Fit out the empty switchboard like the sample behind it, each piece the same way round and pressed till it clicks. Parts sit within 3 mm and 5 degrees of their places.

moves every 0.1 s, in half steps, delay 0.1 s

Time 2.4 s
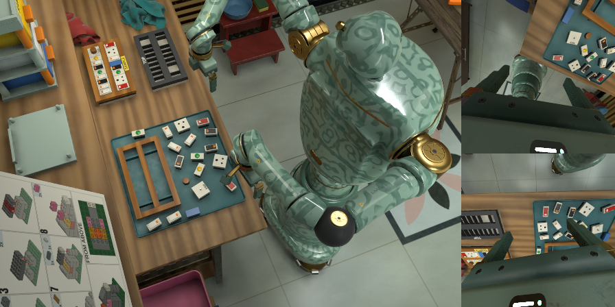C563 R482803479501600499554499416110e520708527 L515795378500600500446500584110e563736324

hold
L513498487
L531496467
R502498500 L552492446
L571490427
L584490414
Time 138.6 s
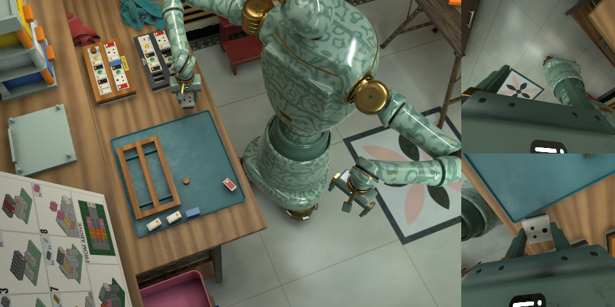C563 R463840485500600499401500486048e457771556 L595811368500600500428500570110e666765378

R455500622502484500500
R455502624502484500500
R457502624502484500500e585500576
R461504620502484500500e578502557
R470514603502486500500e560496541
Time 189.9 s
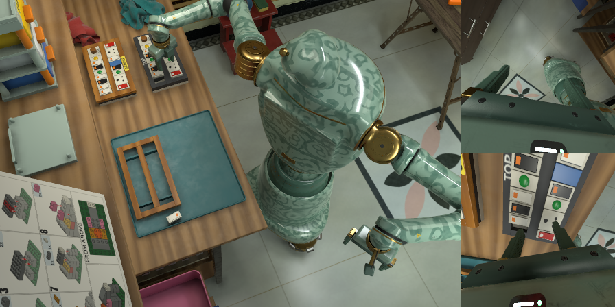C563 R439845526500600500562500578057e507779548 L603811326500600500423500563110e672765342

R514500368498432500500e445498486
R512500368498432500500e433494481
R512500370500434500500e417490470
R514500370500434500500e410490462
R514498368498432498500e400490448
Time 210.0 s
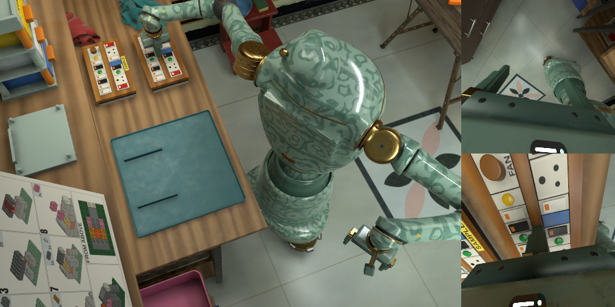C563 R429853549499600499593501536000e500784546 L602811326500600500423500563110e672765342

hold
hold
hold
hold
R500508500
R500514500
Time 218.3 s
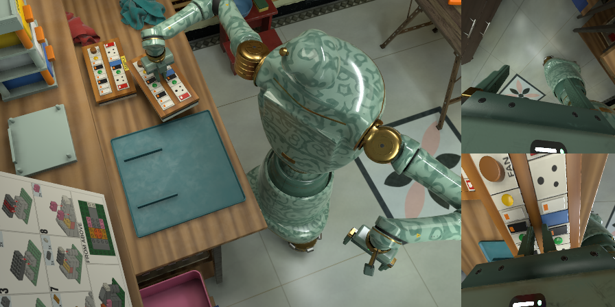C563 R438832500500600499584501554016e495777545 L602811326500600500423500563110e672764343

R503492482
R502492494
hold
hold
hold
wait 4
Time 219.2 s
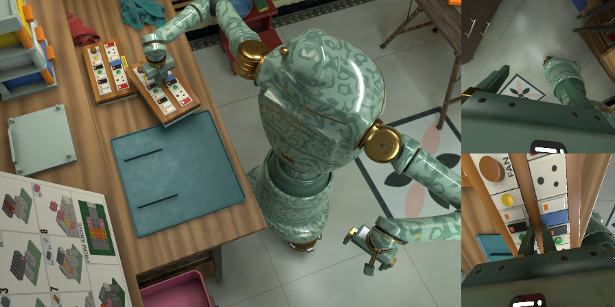C563 R439832495500600499584501555016e493777545 L602811326500600500423500563110e672764343

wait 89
R500494504
R500494508
R499492516
R497492522500502500500
R495494530500504500500
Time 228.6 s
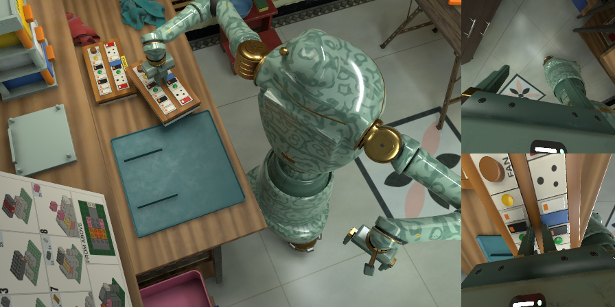C563 R439832497500600499583501555016e494777545 L602811326500600500423500563110e672764343

R495494534500504500500
R494496540500506500500
R494500546502506500500e520502507
R494502550502506500500e518504505
R492504552500506500500
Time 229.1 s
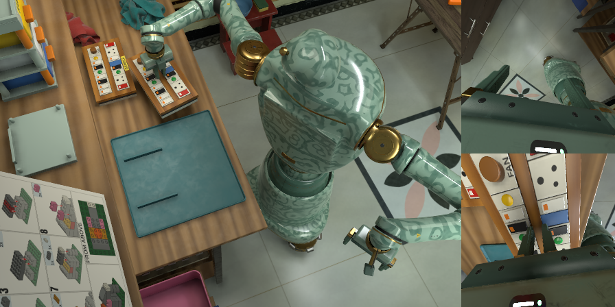C563 R437832505500600498586501552016e498777546 L602811326500600500423500563110e672764343

R490506554500506502500
R492508556500506502500
R492510558500508500500
R492510558502508500500
R492510558502506500500
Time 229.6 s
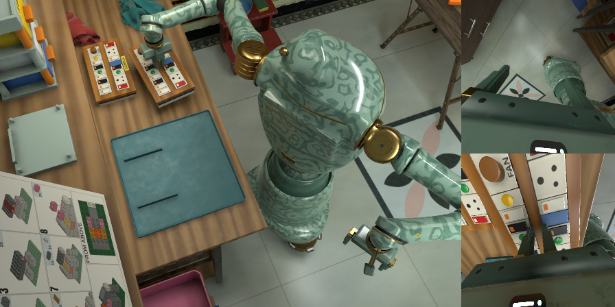C563 R434836522500600498589501546016e502777548 L602811326500600500423500563110e672764343

R492512556500506500500e504508500
R492514554500506500500e500514498
R492514552500506500500e496510498
R492512548502506500500e496504498
R492512544502506500500e492504498
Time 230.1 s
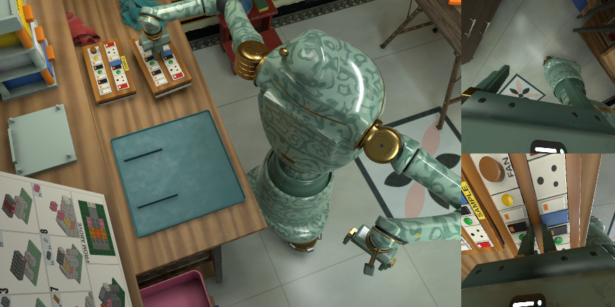C563 R431842537500600498591501541016e503780547 L602811326500600500423500563110e672765343

R494514540e494506498
R495514534500504502500e494500500
R497512528e496504498 Le502500500
R497510522502504500500
R497510512
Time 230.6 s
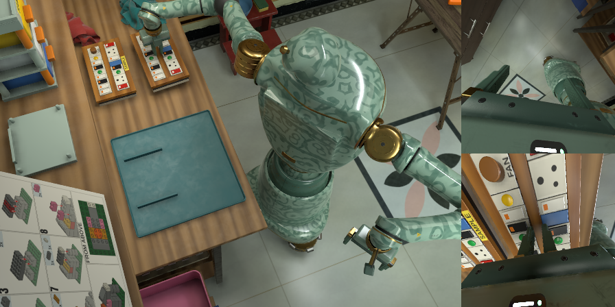C563 R429848547499600498593501538016e501781547 L602811326500600500423500563110e672764343

R498508506
R502506504
R502504500
R500504498
R500502498
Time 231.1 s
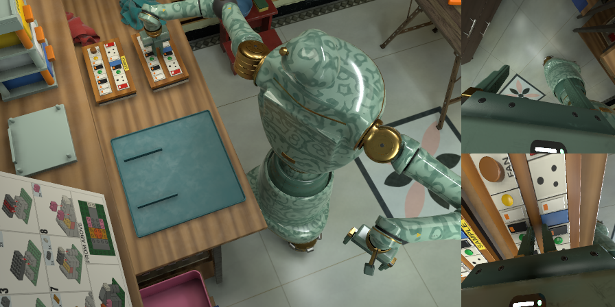C563 R429852549500600499593500536016e500783546 L602811326500600500423500563110e672764343

R502500500
R502500500
R500502500
R500504500500500498500
hold
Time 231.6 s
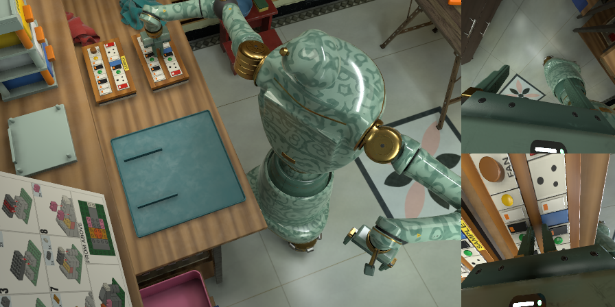C563 R429853549499600499593502536016e500784546 L603811326500600500423500563110e672764342

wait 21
R500502500
R500500500500500498484
hold
hold
hold
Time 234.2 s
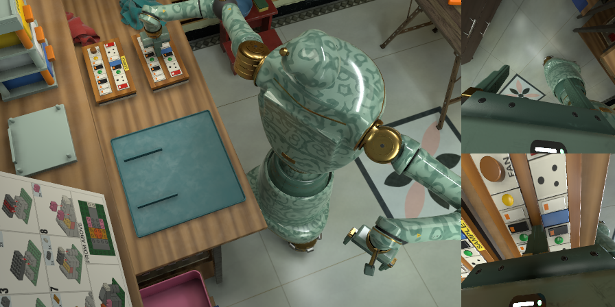C563 R429853549499600499593501536000e500784546 L602811326500600500423500563110e672764343

R502498500
R502492500
R500484500
R500474500
R500470500
R502480500
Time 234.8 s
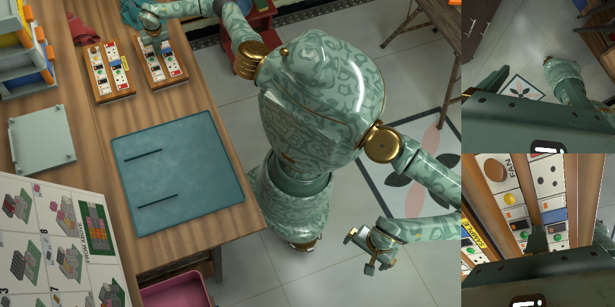C563 R429849549500600499593501536000e500782546 L603811326500600500423500563110e672764343

hold
hold
hold
hold
R500480500500500500540
R500460498500500500540e506488502
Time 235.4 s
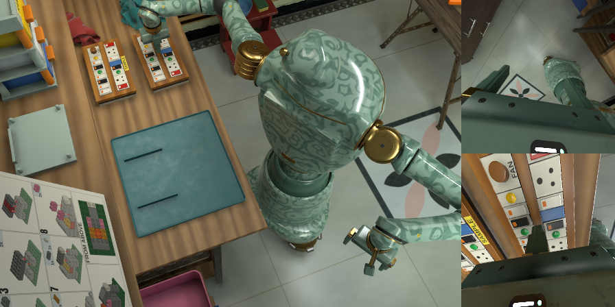C563 R429847549500600499593501536000e500780547 L603811326500600500423500563110e672764343

R503444484500498500540
R505436466500496500529
R510446442500494500500
R515466423498492500500
R518484411498490500500e504502502
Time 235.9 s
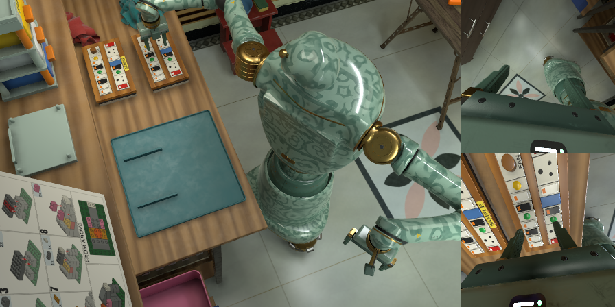C563 R430833542499600500592501539060e502774548 L603811326500600500423500563110e672765342

R518496405500488500500e498510500
R518500405500488500500e490508498
R518500405498490500500e484506495
R518500403498490500500e478510493
R518500405498490500500e472512491
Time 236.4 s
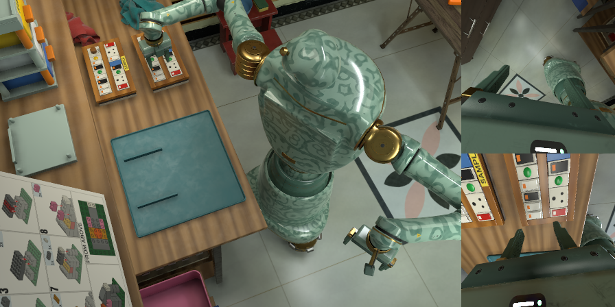C563 R435831517499600500588501548060e501775548 L602811326500600500423500563110e672764342

R516498419498490500500
R513498432498492498500
R510500452500494498500
R505500470500496500500
R503500486
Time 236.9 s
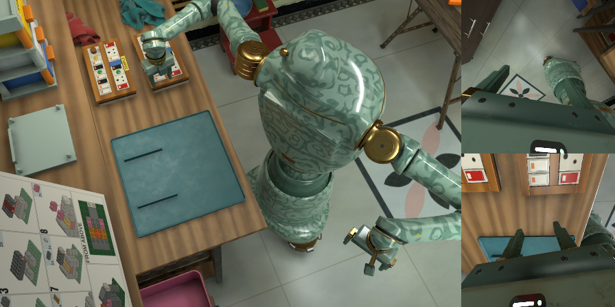C563 R439831498500600499584501554060e494776545 L603811326500600500423500563110e672765342

hold
hold
hold
R499500520500502500488
R500500544500504500500
R501500568500508500500e541504514
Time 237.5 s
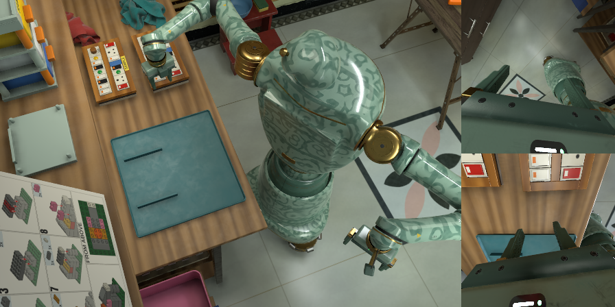C563 R439831496499600499584501555047e494776545 L602811326500600500423500563110e672765343

R500498582500510500500
R500500592500510500500
R500500598500510498500
R500500600502512498500
R500502598502512500500e528498505
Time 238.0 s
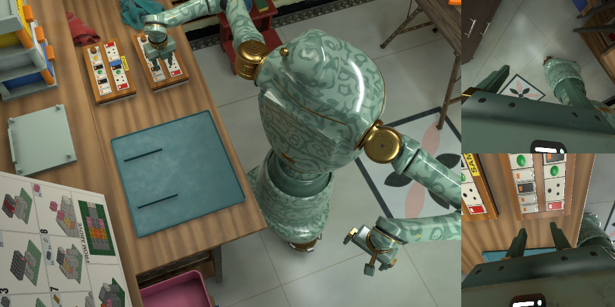C563 R439831519500600499588501548048e505775549 L603811326500600500423500563110e672764343

R500504598502510500500
R500512594502510500500
R500534582502510500500
R499556564502508500500
R498564538e498534496
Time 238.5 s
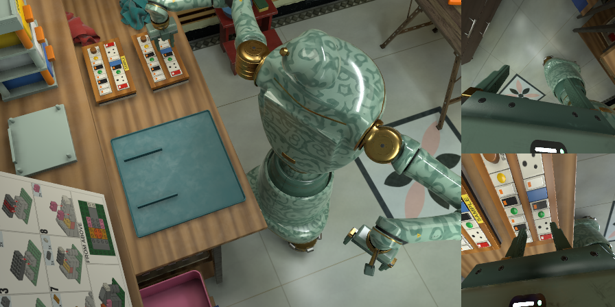C563 R439833542500600500592500539048e511775550 L603811326500600500423500563110e672764343

R499560516e500540494
R500546504e496526496
R500528500e496512498
R500512500e502508498
Re498504500
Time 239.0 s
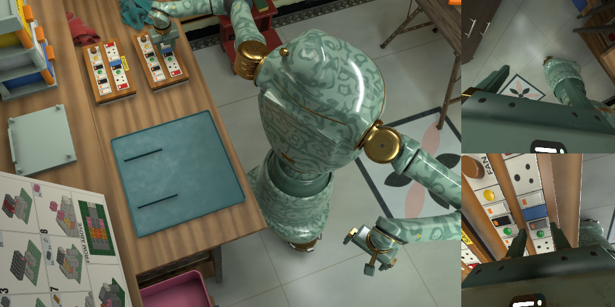C563 R439848549500600500593500537048e510782549 L602811326500600500423500563110e672764343

hold
hold
hold
hold
hold
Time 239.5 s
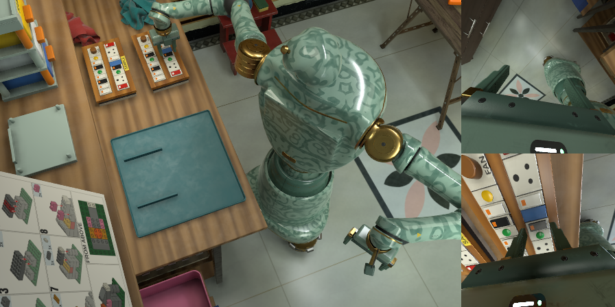C563 R439849549500600500593500537048e510782549 L603811326500600500423500563110e672764343

R500500500
hold
hold
hold
hold
R500508500
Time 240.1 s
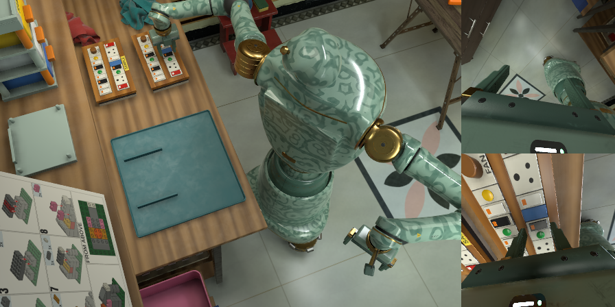C563 R438849549500600500593500537048e510782548 L603811326500600500423500563110e672764343

R498516502498498500500
R498518502
R500514502
hold
R500502500
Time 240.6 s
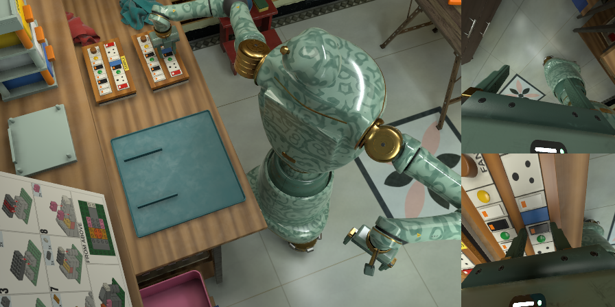C563 R438853549500600499593500538048e509784548 L603811326500600500423500563110e672764343

R500500500500500500484
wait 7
R502500502
hold
hold
R500500502
R498500500
R498506500
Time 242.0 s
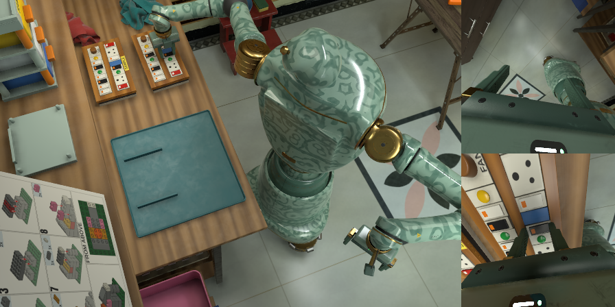C563 R438853549500600499593500538042e509784548 L603811326500600500423500563110e672764343

R498512500
R498518500
R498522500
R498524502500500500500
hold
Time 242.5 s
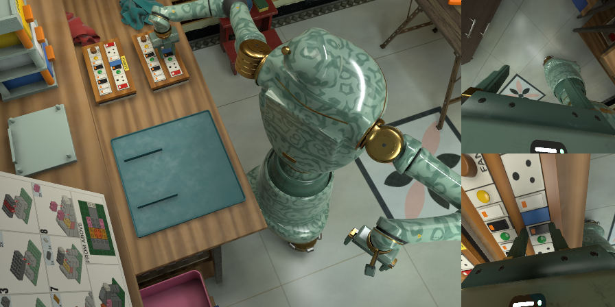C563 R438853549500600500593500538042e508784548 L603811326500600500423500563110e672764343

R500510502
R500500500
R500496500
hold
hold
R498494500
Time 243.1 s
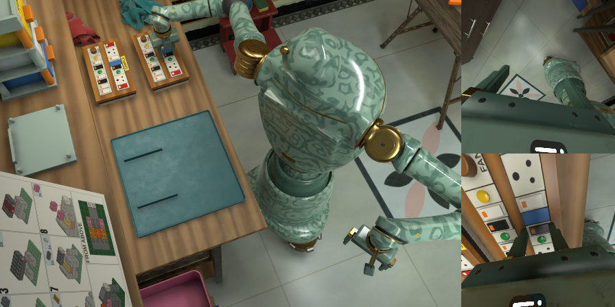C563 R438853549500600500593500538042e509783548 L603811326500600500423500563110e672764343

R498492500
hold
R500492500
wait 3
R500496500
R500498500500500502510
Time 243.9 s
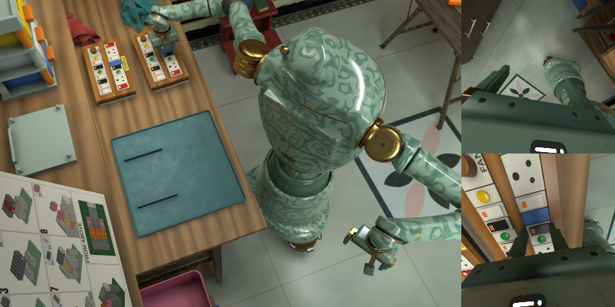C563 R438853549501600500593499538042e508783548 L602811326500600500423500563110e672764343

R500498500500500502506
R502496500
R502492500
R498484500e502500500
R486482499
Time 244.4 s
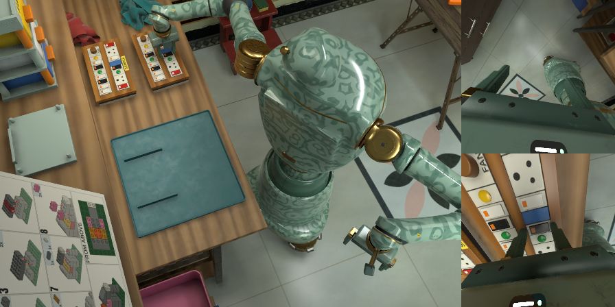C563 R438852549500600500593500538048e509783548 L602811326500600500423500563110e672764343

R470486499500500500496
R444492498
R426498497
R428504497
R444508500
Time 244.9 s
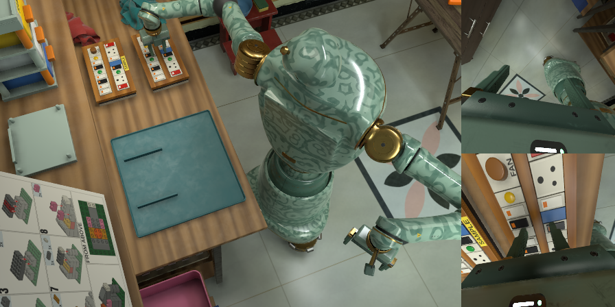C563 R427849549500600499593500538044e498782546 L603811326500600500423500563110e672764343

R470504501
hold
hold
R500506502
R496512502
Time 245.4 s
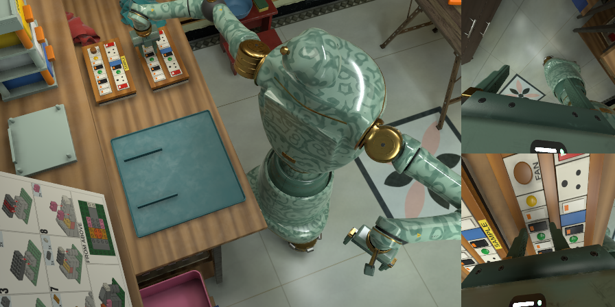C563 R419850549500600500593500538044e490782543 L603811326500600500423500563110e672764343

R496512500
R500508500
R502504500
hold
hold
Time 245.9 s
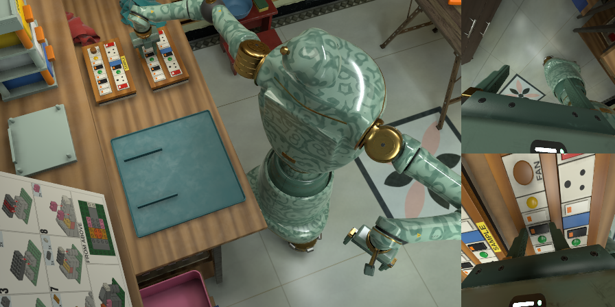C563 R419853549500600500593500538044e489783542 L603811326500600500423500563110e672764343

R500500500500498500486
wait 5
R500502500
hold
R502508502
R502514502
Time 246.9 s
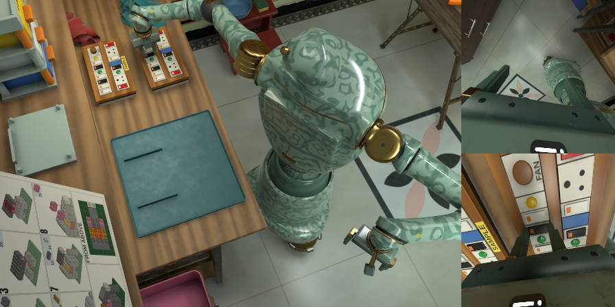C563 R419853549500600500592500538037e489783542 L603811326500600500423500563110e672764343

R502518502e502518496
R500522502e498514496
R500524500e500512496
hold
R500512502
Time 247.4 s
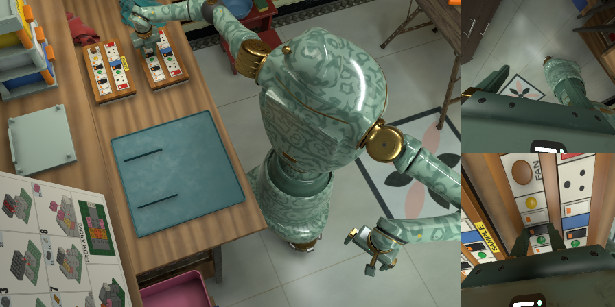C563 R419853549499600500592501539037e489784542 L603811326500600500423500563110e672763343

R500500502
R500496500
R500494500
hold
hold
R500496500
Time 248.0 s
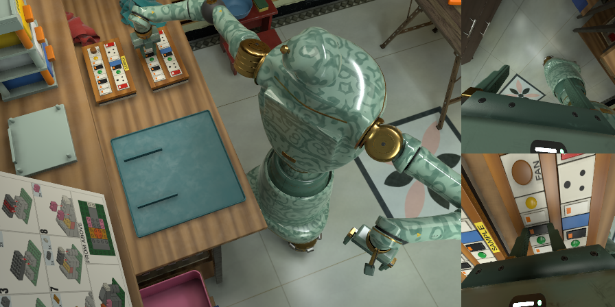C563 R419853549500600500592500539037e490784542 L602811326500600500423500563110e672763343

R500498500500502500510
R500498500500502500509
hold
hold
R502496500
R502480500
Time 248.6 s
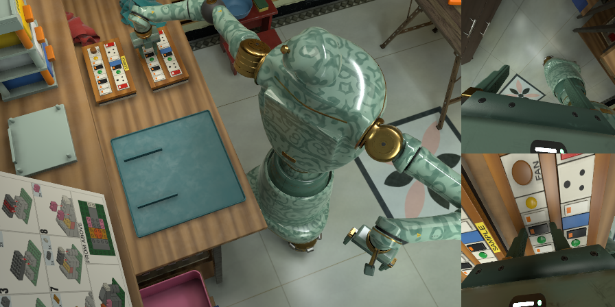C563 R419853549500600500593500538046e489784542 L602811326500600500423500563110e672763343

R500460500
R502438496
R505422488500498500500e512468511
R513424467500496500500e516474511
R521438441500494500500
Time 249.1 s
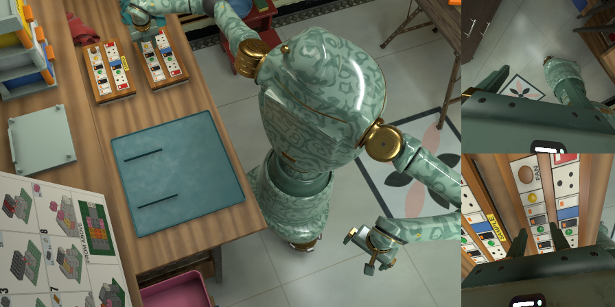C563 R419840548500600500592501538046e491778544 L602811326500600500423500563110e672763343

R528460419500492500500
R532480407500490500514
R534496403500488498500e512504505
R534500399498490498500e502514500
R534500399498490500500
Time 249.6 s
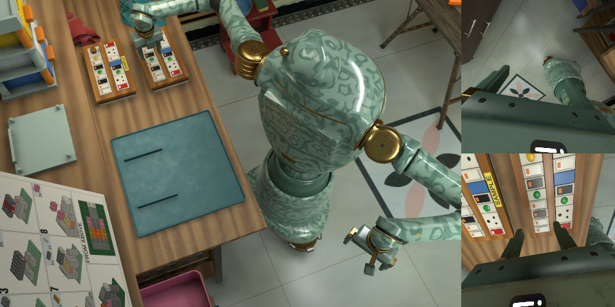C563 R427831527499600501589500546060e497775546 L603811326500600500423500563110e672764343

R534502399498490500500
R534500399498488500500
R534500401498488498500e472508489
R530500413498490498500e471514487
R525500429498494500500e473508487
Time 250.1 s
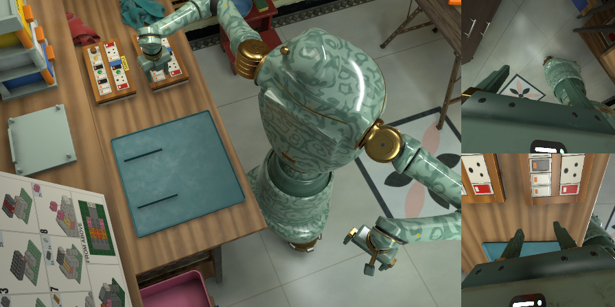C563 R436831500500600500584500554060e493777545 L603811326500600500423500563110e672764343

R518500449498496500500e480502491
R511500468500496500500e484500493
R505500484
hold
R500500500498500500500
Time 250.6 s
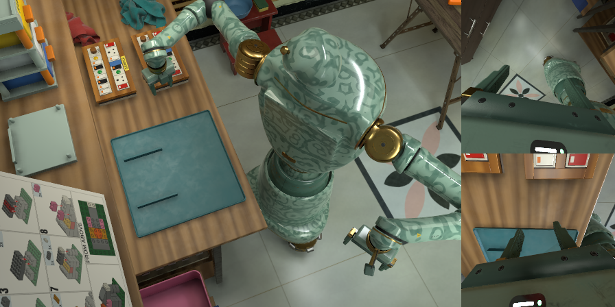C563 R440831488500600501582500558060e488777542 L602811326500600500423500563110e672764343

hold
hold
hold
hold
R502498500
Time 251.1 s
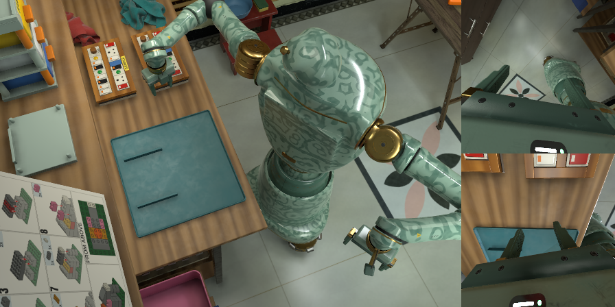C563 R440831488500600500582500558060e488778543 L603811326500600500423500563110e672764343

hold
hold
R500500500
hold
hold
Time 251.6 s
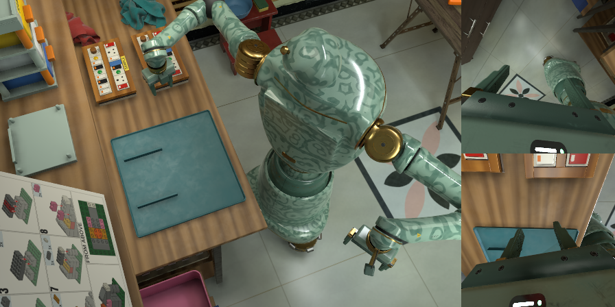C563 R440831488500600500582500558060e488778543 L603811326500600500423500563110e672764343

done
